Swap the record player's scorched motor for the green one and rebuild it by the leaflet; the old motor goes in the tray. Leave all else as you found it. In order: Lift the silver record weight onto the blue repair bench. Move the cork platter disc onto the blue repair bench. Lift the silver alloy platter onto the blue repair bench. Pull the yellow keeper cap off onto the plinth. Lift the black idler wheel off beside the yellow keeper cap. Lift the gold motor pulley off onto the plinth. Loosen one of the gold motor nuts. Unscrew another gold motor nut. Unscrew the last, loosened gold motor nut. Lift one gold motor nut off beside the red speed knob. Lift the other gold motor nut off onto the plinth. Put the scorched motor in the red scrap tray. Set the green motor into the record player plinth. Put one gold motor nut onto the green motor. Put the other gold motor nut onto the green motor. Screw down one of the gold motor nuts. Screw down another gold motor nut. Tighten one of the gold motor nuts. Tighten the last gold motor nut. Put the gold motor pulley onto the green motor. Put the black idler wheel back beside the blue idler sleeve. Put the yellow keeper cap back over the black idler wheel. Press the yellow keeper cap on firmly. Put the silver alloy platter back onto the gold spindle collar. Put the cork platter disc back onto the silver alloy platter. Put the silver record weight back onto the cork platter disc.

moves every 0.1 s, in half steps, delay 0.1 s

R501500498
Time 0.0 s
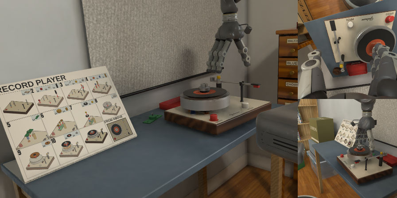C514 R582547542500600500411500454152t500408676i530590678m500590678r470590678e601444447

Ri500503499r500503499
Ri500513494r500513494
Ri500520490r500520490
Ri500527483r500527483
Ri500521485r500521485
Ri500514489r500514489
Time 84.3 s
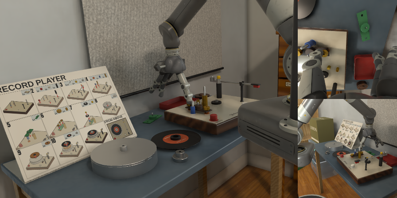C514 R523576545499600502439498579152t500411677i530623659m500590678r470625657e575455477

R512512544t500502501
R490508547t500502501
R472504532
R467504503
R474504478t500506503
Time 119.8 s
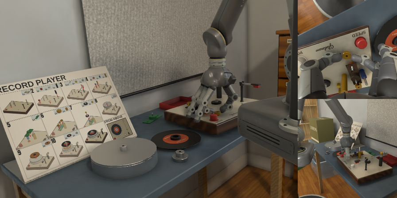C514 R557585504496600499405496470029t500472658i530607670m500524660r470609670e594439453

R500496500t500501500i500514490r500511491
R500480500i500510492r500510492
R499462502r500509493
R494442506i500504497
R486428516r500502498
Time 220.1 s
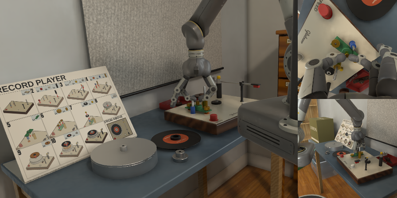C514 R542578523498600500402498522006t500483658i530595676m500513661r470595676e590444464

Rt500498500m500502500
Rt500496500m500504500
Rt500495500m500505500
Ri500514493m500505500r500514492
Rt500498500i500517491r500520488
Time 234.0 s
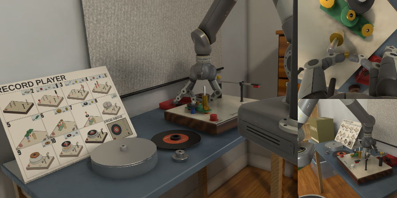C514 R551586545495600502408495538008t500482658i530613667m500513660r470616664e592452479

R500480500i500496503r500492505
R500460500i500496503r500492505
R500436500i500495503r500492505
R499420497i500498501r500492505
R492416487r500492505
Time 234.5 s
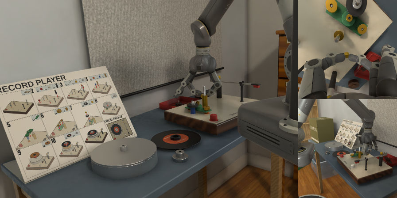C514 R551572544495600503408495538008t500482658i530606671m500513660r470604672e594447471

R485422471i500498501r500492504
R470444447499492497500i500496502
R455470425497482497500
R449496416498478495500i500496502r500498501
R453514422498480495500i500496502
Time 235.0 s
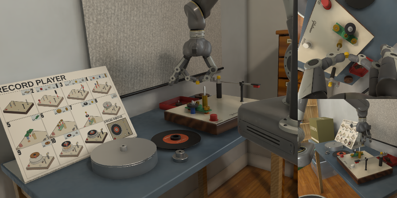C514 R542560529497600502404497528008t500482658i530603673m500513660r470596676e592441457

R464528439497486497500
R476536460498494499500i500496502
R486538478
R494536487
R498522495i500498501
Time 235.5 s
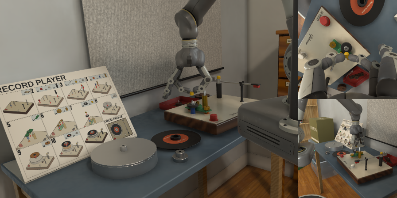C514 R535569518499600501402499522008t500482658i530598675m500513660r470595676e589442458

hold
hold
hold
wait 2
R502508501
R504514499
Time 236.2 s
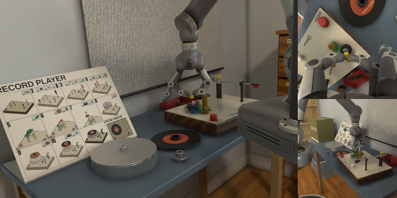C514 R535570518498600501402498522008t500482658i530597676m500513660r470595676e589442459

R503518499
R501516498
R500510500
hold
hold
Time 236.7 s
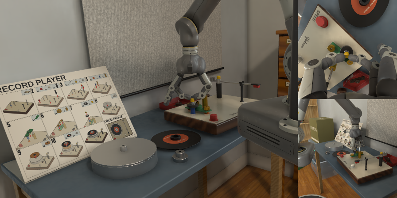C514 R536574518498600500402498522008t500482658i530597676m500513660r470595676e589443461

hold
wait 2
R500502500
Rt500508496i500499500m500488494
R500504500t500503498m500496498
Rt500499500i500501500m500501500
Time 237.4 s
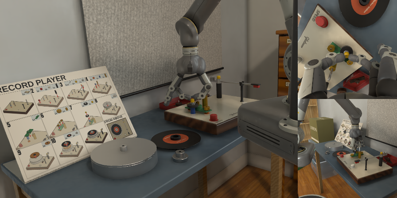C514 R536574518498600501402498522008t500482658i530596676m500513661r470595676e589443461

Rt500498500i500501500m500502500
Rt500496500m500504500
R500490500t500495500i500505497m500506500r500505497
R500482500t500506500i500528481m500495500r500530481
R500486500t500507500m500494500
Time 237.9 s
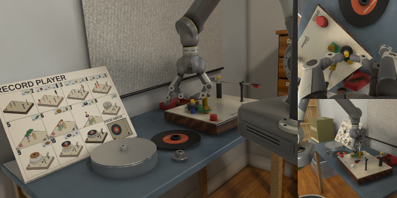C514 R536572518498600501402498522014t500479658i530606671m500516661r470604671e589442460

R499498502
Rt500505499m500494499
R500502500t500504500
R500508500t500504500
R500516500t500504500
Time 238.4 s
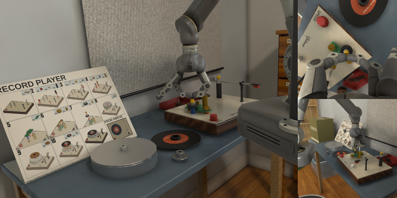C514 R536573518498600500402498522000t500488658i530625657m500508660r470624657e589443460

R500522500t500501499m500498499
R500526500t500502498i500498502m500494497r500496503
R500532500t500505498i500494505m500489495r500493506
R500536500t500508497i500491508m500485493r500492506
Ri500492507m500486494r500492506
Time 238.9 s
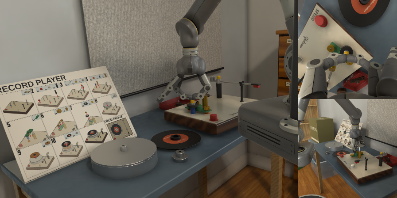C514 R536575518498600501402498522000t500488654i530619662m500507656r470618662e588443462

Ri500492506r500492506
R498522499i500492505r500492505
R501510498r500492505
R501498498i500499500r500492505
R501490498i500505496r500493504
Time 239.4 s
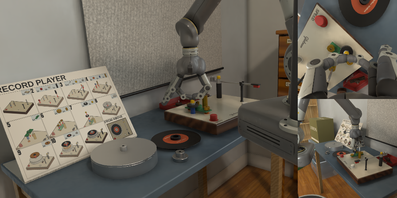C514 R536574518498600501402498522000t500489656i530603673m500506659r470605671e589443461

R500490500t500502498i500506496m500494496r500501499
R500492500t500493501i500512491m500506500r500514491
Rt500487502i500520485m500515501r500516489
Rm500515502r500515489
Rt500492501i500512490r500510492
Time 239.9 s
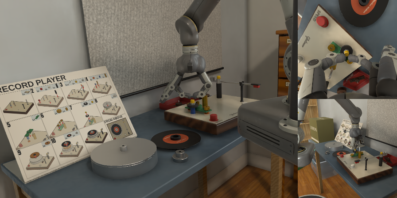C514 R536573518498600501402498522015t500479658i530619662m500518660r470618662e589443460

Ri500505496
Ri500503497m500502500
R500502500
R500512500
R500520500t500506500m500495500
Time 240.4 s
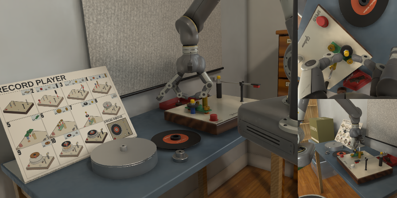C514 R536574518498600501402498522024t500475658i530624657m500522660r470625657e589443461

R500516500
R500506500m500495500
R500502500t500501500m500495500
Rt500498500m500495500
Rm500495500
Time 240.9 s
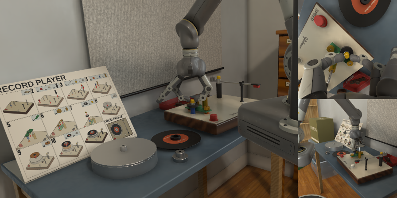C514 R536576518498600501402498522012t500479658i530624657m500514661r470625657e588443462

Rt500499500m500499500
R500498500t500504498i500498502m500495497r500497502
R500494500t500508497i500493506m500490494r500494505
R500490500t500510496i500493506m500486492r500493506
R501490498t500506497i500492506m500491495r500492506
Rt500508496i500492506m500488494r500492506
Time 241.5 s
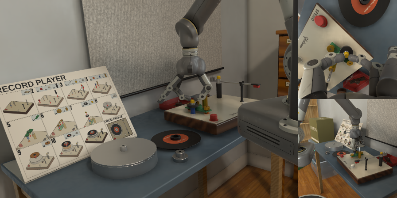C514 R536575518498600500402498522008t500481658i530617663m500512660r470617663e588443461

Rt500509496i500492506m500487493r500492506
R500494500t500510495i500492505m500486492r500492505
Rt500511494i500492505m500484490r500492505
Rt500512494i500492505m500483490r500492505
R500498500i500492505r500492505
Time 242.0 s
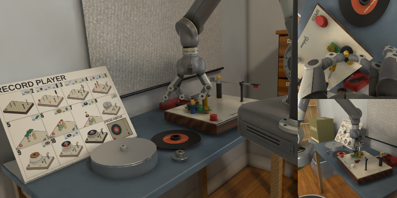C514 R536575518498600500402498522007t500482659i530605671m500512661r470605671e589443461

R500502500
R500506500
R500508500t500509495m500487492
Rt500503499i500501499m500495498r500501499
R500510500t500499500m500501500r500502499
Rt500498500m500502500
Rt500496500m500504500
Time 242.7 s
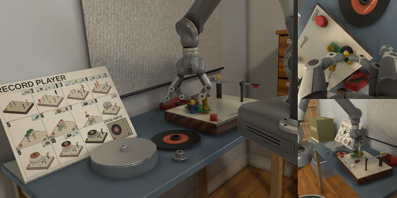C514 R536575518498600501402498522008t500481659i530600674m500512661r470601674e588443461

Rt500495501i500501500m500505501
Rt500490501i500512493m500511500r500511493
Rt500492499i500516490m500508499r500514491
Rt500498499i500517488m500505499r500518487
Rt500502499i500511491m500501499r500513490
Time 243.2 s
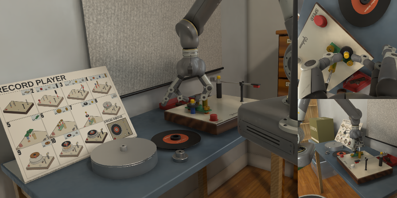C514 R536576518498600501402498522027t500472658i530613666m500523661r470612667e588443462

Ri500508493r500509493
R498498499r500505496
R496484494
R488472485t500496500i500502498m500504500r500501499
R467478463500498500500t500496500
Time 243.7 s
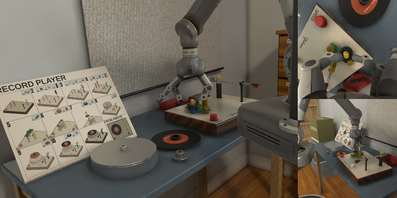C514 R535574517498600501402498522025t500475658i530623658m500523660r470624657e589442459

R445494440500494500500m500503500
R434506428500494500500r500502498
R432508423499494502500
R430508422499494502500
R430510422499494502500
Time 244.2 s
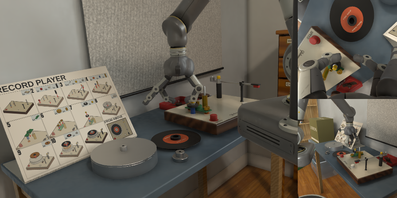C514 R519573500498600501401498517032t500471658i530624657m500526660r470623659e583442455

R430510422499494502500
R430510422499496502500
R430510422499496502500
R430508422499494502500
R432508423499494502500
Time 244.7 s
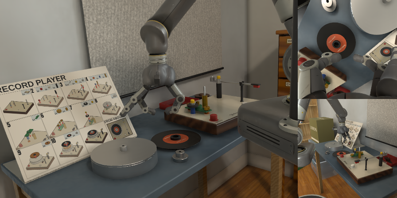C514 R499576478497600501401497512032t500471658i530625657m500527660r470623659e573444455

R431508425501494503500
R429510424499494502500
R429510424499494502500
R433508425499494502500
R441508433499494502500
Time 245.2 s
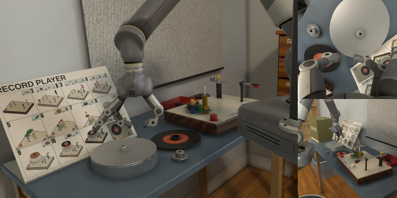C514 R479578457497600500400497507032t500471658i530625657m500527660r470623659e559449453

R458516451
R476520472
R489512490
R499504497
hold
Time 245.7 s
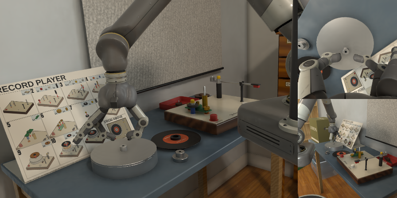C514 R471582448496600500400496505032t500471658i530625657m500527660r470623659e552453453

hold
hold
hold
hold
R500516500
R499532497
